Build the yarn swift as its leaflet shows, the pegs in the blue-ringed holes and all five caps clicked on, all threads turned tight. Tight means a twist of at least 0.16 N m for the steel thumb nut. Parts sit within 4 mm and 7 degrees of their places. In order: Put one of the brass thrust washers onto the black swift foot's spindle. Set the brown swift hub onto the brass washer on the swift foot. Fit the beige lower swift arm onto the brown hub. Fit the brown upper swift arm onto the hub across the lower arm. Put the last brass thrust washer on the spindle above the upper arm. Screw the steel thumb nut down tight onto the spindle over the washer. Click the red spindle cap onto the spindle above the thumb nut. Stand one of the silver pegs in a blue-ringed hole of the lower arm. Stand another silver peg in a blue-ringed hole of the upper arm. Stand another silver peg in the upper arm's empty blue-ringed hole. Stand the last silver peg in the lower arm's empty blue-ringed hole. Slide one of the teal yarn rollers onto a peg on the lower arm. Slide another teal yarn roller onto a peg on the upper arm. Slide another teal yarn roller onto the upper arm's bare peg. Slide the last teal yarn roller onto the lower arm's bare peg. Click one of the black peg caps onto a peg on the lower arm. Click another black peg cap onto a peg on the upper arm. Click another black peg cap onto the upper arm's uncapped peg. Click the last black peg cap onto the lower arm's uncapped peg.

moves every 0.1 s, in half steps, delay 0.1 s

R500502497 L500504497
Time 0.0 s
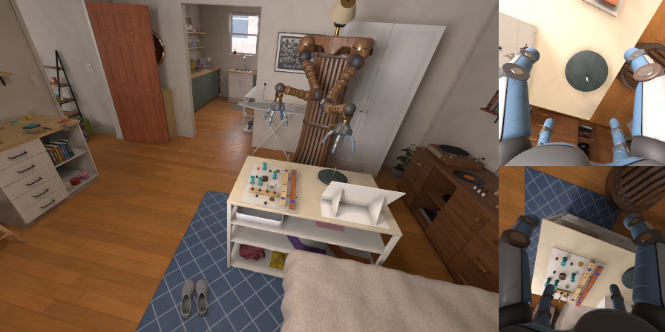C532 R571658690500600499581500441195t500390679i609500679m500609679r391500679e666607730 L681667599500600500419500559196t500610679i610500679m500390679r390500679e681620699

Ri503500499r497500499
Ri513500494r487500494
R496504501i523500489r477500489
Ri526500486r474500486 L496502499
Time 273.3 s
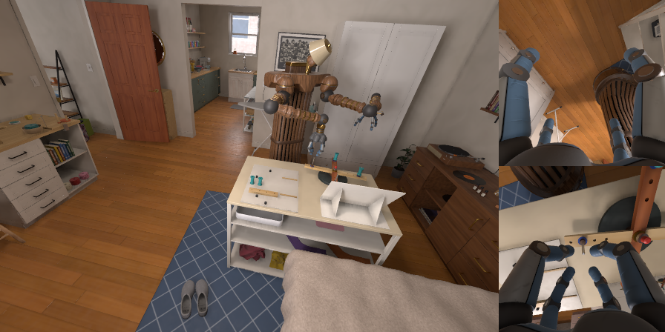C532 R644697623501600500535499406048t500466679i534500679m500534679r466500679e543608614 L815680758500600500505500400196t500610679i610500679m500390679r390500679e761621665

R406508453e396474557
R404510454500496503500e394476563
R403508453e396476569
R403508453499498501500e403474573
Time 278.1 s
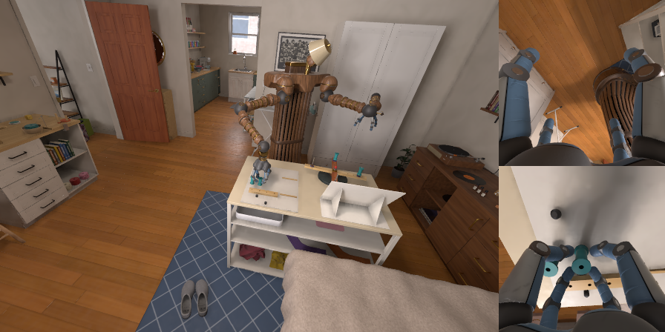C532 R537734575500600500546500411043t500469679i532500679m500532679r468500679e496627655 L815679757500600500505500400196t500610679i610500679m500390679r390500679e761621665

Rt500506500i495500500m500494500r505500500
Rt500506500m500494500r505500500
Rt500506500i495500500m500494500r505500500
Rt500506500i495500500m500494500r505500500
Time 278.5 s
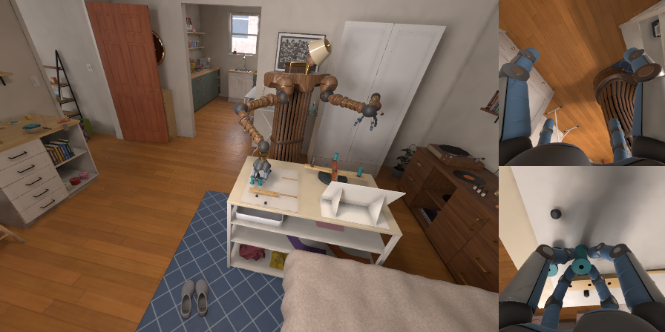C532 R537734575500600500546500411028t500477679i527500679m500525679r474500679e496627655 L815679757500600500505500400196t500610679i610500679m500390679r390500679e761621665

Rt500506500i495500500m500494500r505500500
Rt500501499i495500500m500498499r505500500
Ri495500500r506500500
Ri495500500r501500500
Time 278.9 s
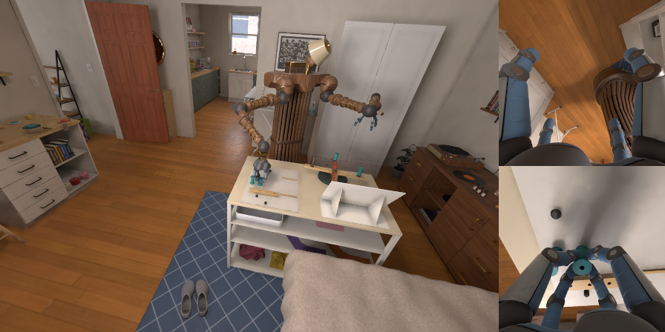C532 R537734575500600500546500411022t500480680i522500679m500522680r479500679e496627655 L815679757500600500505500400196t500610679i610500679m500390679r390500679e761621665

Rt500504498i497500498m500495498r504500498
Rt500509496i491500494m500488495r510500494
Rt500513494i485500491m500482491r517500490
Rt500513494i483500491m500481490r519500490
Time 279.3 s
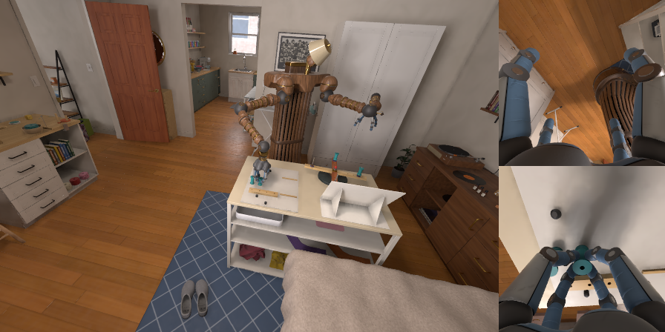C532 R537734575500600500546500411019t500481678i520500678m500520679r480500679e496627655 L815679757500600500505500400196t500610679i610500679m500390679r390500679e761621665

Rt500512494r518499490
Ri484500491
Rr517499490
hold
R501494499e476470532
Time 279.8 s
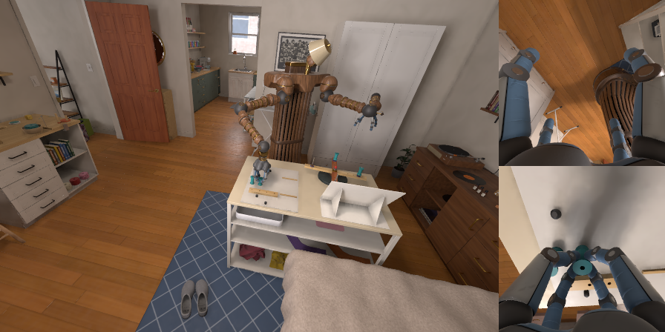C532 R537734575500600500546500411019t500482679i520500678m501520679r481501679e496627655 L815679757500600500505500400196t500610679i610500679m500390679r390500679e761621665

R503476497
R517456494
R538444493
R562442492e490444510
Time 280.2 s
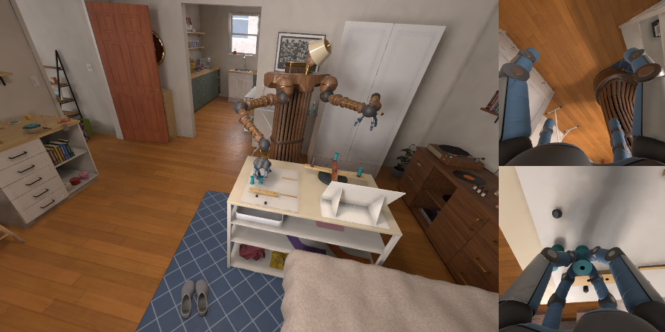C532 R539727575500600500545499411018t500482679i520500678m501520679r481501679e496622654 L815679757500600500505500400196t500610679i610500679m500390679r390500679e761621665

R582444489
R596450486
R602456486
R603462488e514462480
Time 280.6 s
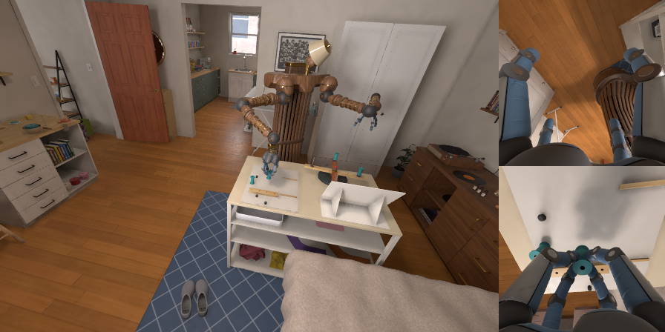C532 R558715573500600499545500411018t500482679i520500678m501520679r481501678e502616646 L815679757500600500505500400196t500610679i610500679m500390679r390500679e761621665

R603464488e519460479
R605468486i483501490m498482490r517498490e523464478
R606474488e524472476 Le530490519
R608468486e530468473
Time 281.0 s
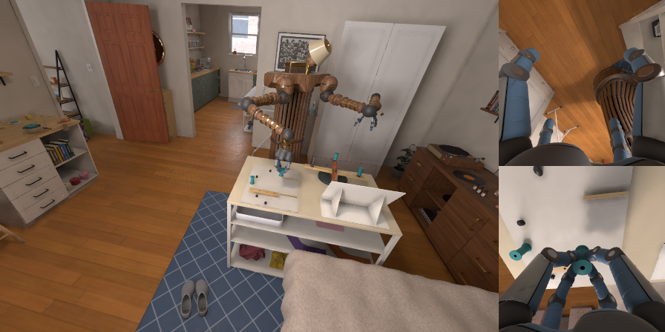C532 R580707571500600500545500411018t500482679i519500678m500520679r481500679e513612634 L815680757500600500505500400196t500610679i610500679m500390679r390500679e761622665

R606470485e534466472
R608476486
R609470485
R608472486e540470475
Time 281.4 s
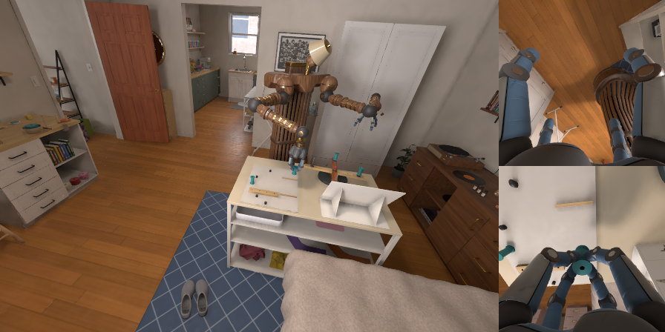C532 R604700569500600500545500411018t500482679i519501678m500520679r481500679e527610623 L815679757500600500505500400196t500610679i610500679m500390679r390500679e761621665

R606474485e547464473
R606472485
R608472486
R608472486e552470479
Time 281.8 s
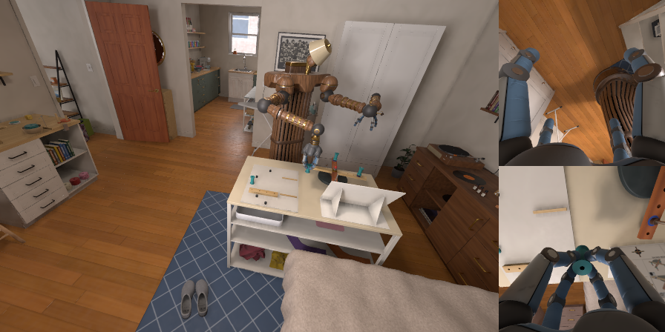C532 R627693566500600500545500411018t500482679i519501678m500520679r481500679e545608614 L815679757500600500505500400196t500610679i610500679m500390679r390500679e761621665

R608474486e557466481
R606476485e561468482
R606478485e561472485
R602482486e557474489
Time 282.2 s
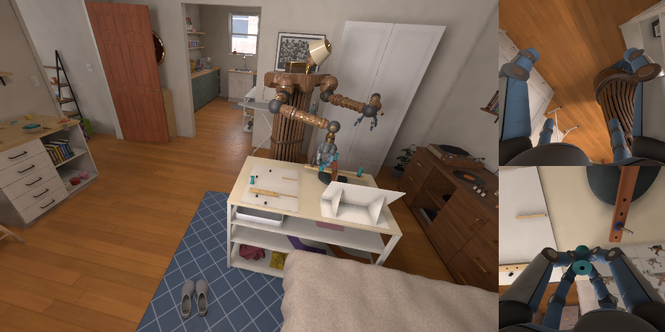C532 R650687564500600500545500411018t500482679i519501678m500520679r481500679e565606607 L816679758500600500505500400196t500610679i610500679m500390679r390500679e761621665

R593486486e554474492
R584492488
R572500488
R554510489
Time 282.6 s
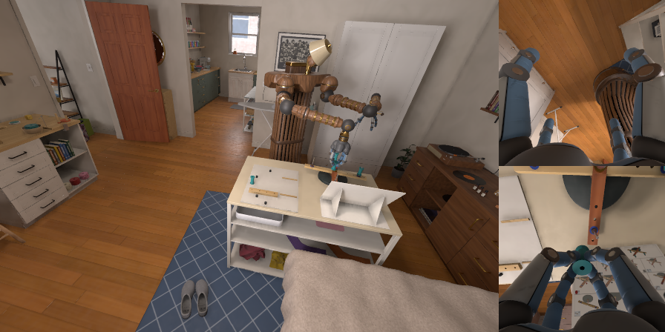C532 R670684563500600500546500411018t500482679i519501678m500520679r481500679e582607605 L816680758500600500505500400196t500610679i610500679m500390679r390500679e761621665

R534520492
R518524493
R507522493
R501516493
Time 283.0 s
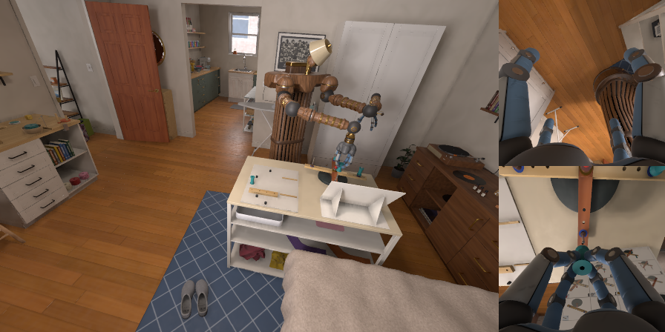C532 R676687562500600500545500411018t500482679i519501678m500520679r481500679e587610605 L816680758500600500505500400196t500610679i610500679m500390679r390500679e761621665

R500510494
Re466470503
hold
hold
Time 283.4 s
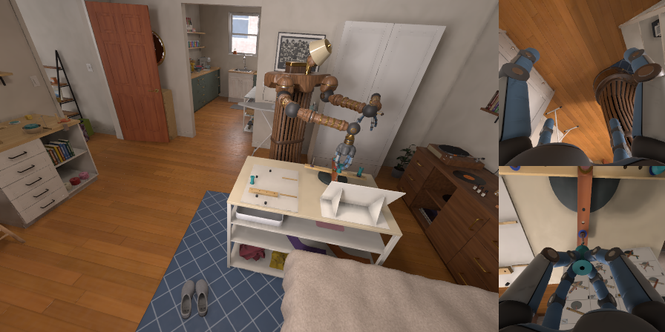C532 R676689562500600500545500411018t500482679i519501678m500520679r481500679e587609605 L816679758500600500505500400196t500610679i610500679m500390679r390500679e761621665

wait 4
R501504493
hold
hold
hold
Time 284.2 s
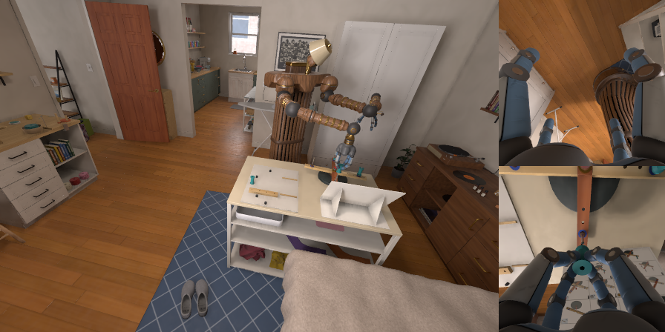C532 R676689562500600500546500411018t500482679i519501678m500520679r481500679e587609605 L816680758500600500505500400196t500610679i610500679m500390679r390500679e761621665

hold
Ri484500491m500482491
hold
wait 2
R506514506
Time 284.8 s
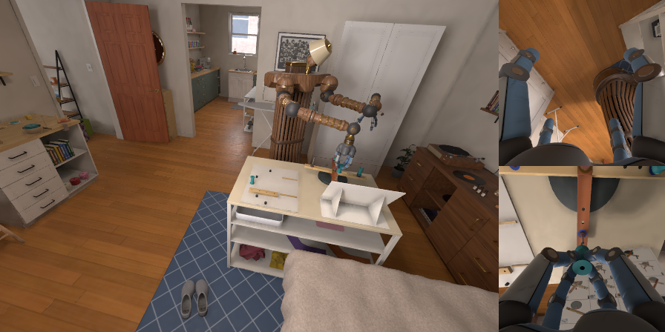C532 R676689562500600500546500411018t500482679i519500678m500520679r481500679e587609605 L816680758500600500505500400196t500610679i610500679m500390679r390500679e761621665

R511524514499500501500
R508526511
R504522501
R501518496
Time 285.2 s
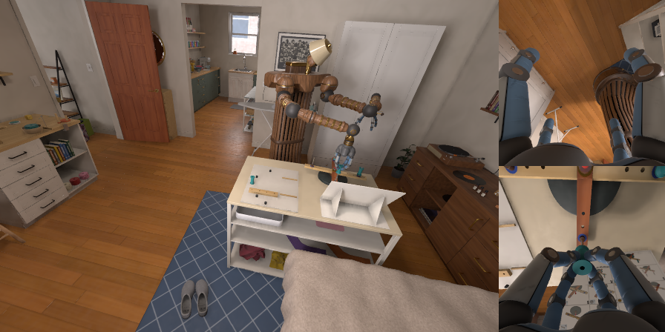C532 R678693565499600499546499411018t500482679i519500678m500520679r481500679e587612604 L816680758500600500505500400196t500610679i610500679m500390679r390500679e761621665

R501514493
R501514493
R501514496
R501514496
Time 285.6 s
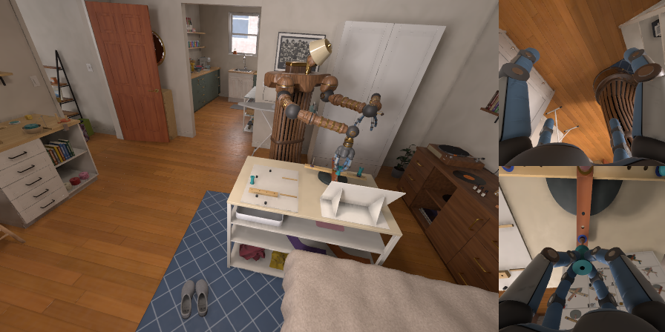C532 R678696565499600499546499411018t500482679i519500678m500520679r481500679e588613604 L816680758500600500505500400196t500610679i610500679m500390679r390500679e761621665

R501516496
R500516494
R501514493
Re470472501
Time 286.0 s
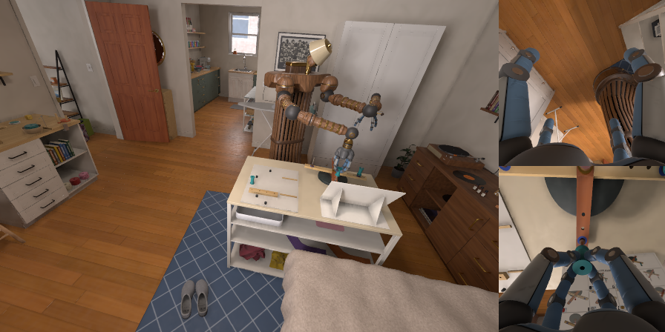C532 R678698565499600499546499411018t500482679i519500678m500520679r481500679e588615604 L816680758500600500505500400196t500610679i610500679m500390679r390500679e761621665

hold
hold
hold
R501516496
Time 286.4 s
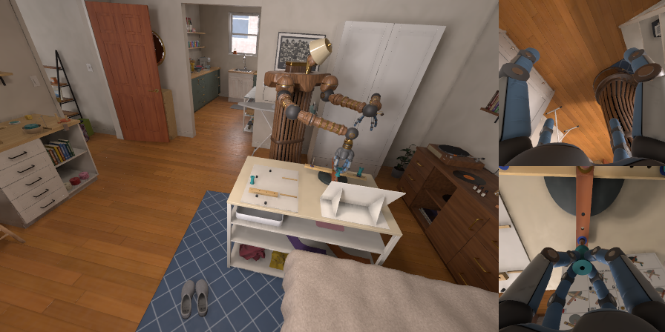C532 R678699565499600499546499411018t500482679i519500678m500520679r481500679e588614604 L816680758500600500505500400196t500610679i610500679m500390679r390500679e761620665

R501530496
R500540494
R501544493m499482490
R503540494
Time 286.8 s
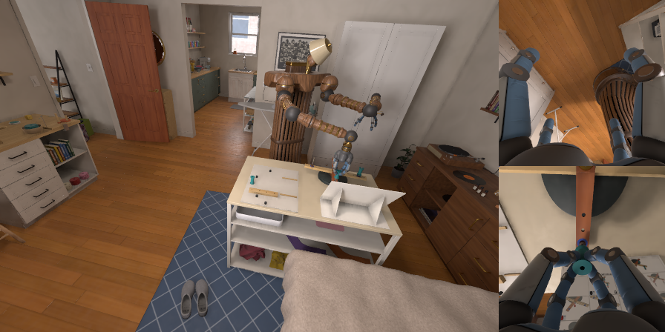C532 R678706565499600499546500411018t500482679i519500678m500520679r481500679e589619605 L816680758500600500505500400196t500610679i610500679m500390679r390500679e761620665

R501534496e475488500
R500526494
R500520494
R501520496
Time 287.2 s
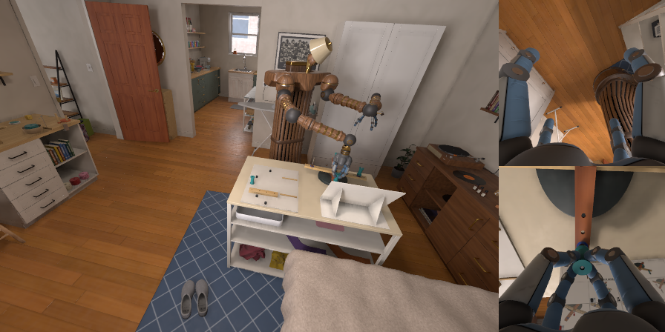C532 R677711565499600499546500411018t500482679i519500678m500520679r481500679e589621605 L816680758500600500505500400196t500610679i610500679m500390679r390500679e761620665

R503514494
hold
hold
hold
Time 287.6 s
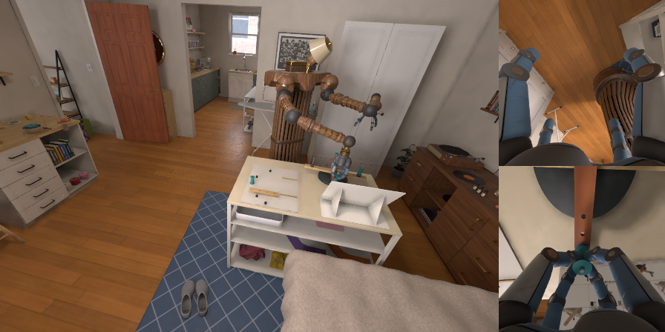C532 R678713565499600499546499411018t500482679i519500678m500520679r481500679e590622605 L816680758500600500505500400196t500610679i610500679m500390679r390500679e761620665

R500504494t500506497i492500496m499491495r509499495
R500506494t500501500i499500500m500499500r501500500
Rt500499500i501500500m500501500r499500500
Rt500499500i501500500m500501500r499500500
R503502494t500498499i502500499m500502499r498500499
Rt500497499i502500499m500502499r498500499
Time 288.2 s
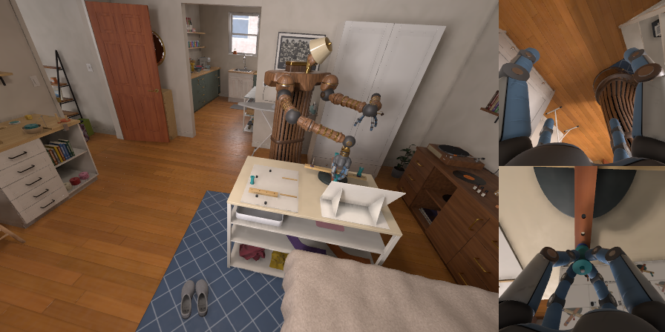C532 R677713565499600499546499411023t500480679i521500679m500522679r479500679e589622605 L816680758500600500505500400196t500610679i610500679m500390679r390500679e761619665

R501502496t500491500i509500500m500508500r492500500
Rt500487500i513500500m500512500r488500500
Ri510500501m500510500
hold
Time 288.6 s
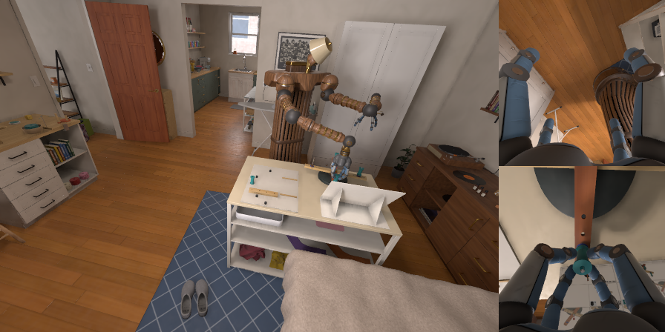C532 R678713565499600499546499411043t500469679i531500678m500531679r470500678e589622605 L816680758500600500505500400196t500610679i610500679m500390679r390500679e761619665

R501500493m500502500
R501486493
R499470496
R483458497
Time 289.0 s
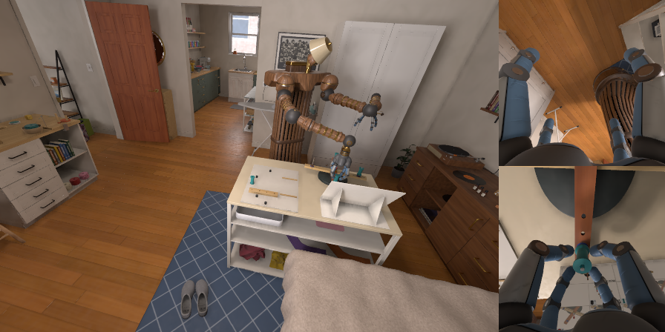C532 R677710565499600499546499411049t500466679i534500679m500534679r466500678e589620605 L816680758500600500505500400196t500610679i610500679m500390679r390500679e761619665

R460454497
R429464500e398444505
R405484504e381452513
R395498505e374464520 Le525484514
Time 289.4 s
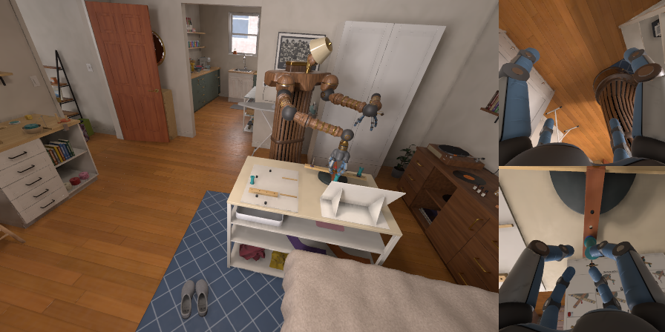C532 R666701566499600498545499411049t500466679i534500679m500534679r466500678e574614605 L816680758500600500505500400196t500610679i610500679m500390679r390500679e761620665

R394502506e374470526
R394502504e377468532 Le525482517
R394510506e380474540
R395510505e382476543 Le527492516
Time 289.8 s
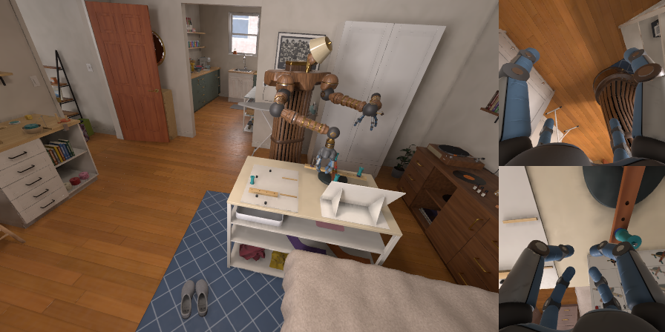C532 R642701568500600498546499411049t500466679i534500679m500534679r466500679e552612611 L815679758500600500505500400196t500610679i610500679m500390679r390500679e761620665

R395510505e385476549
R395508505e388472555
R394514506e391478560
R395510505e395478564 Le528488517
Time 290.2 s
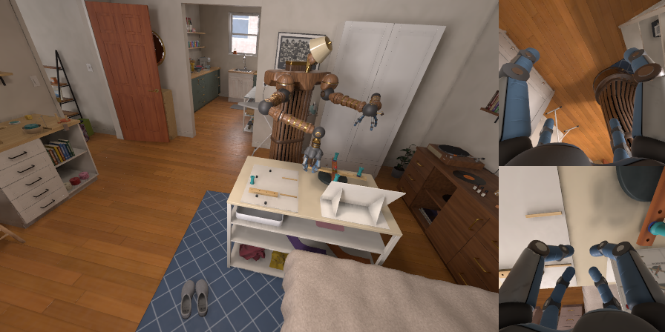C532 R619702570500600499546499411049t500466679i534500679m500534679r466500679e533611619 L815680758500600500505500400196t500610679i610500679m500390679r390500679e761620665

R395508505503502500500e398476567
R395508505e402474572 Le527480516
R395514505e406480576
R397512506e409480581
